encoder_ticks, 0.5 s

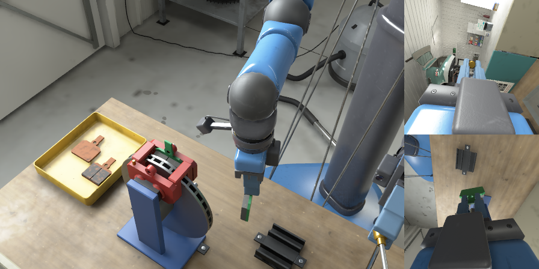R joints -40 45 62 5 -108 -93, 522 183 1045, -6 6 -100, 70 71 0, 17. L joints 30 -9 134 14 -36 -101, 514 431 1227, 93 37 0, 0 0 -100, 14. Torso joints 774. Base. Camera 860 550 1727, -35 -57 -74, -85 52 0
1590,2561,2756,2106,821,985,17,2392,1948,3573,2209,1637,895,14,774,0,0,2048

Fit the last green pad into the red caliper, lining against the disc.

1623,2601,2753,2107,801,1194,0,2392,1948,3574,2209,1638,895,0,775,0,0,2048
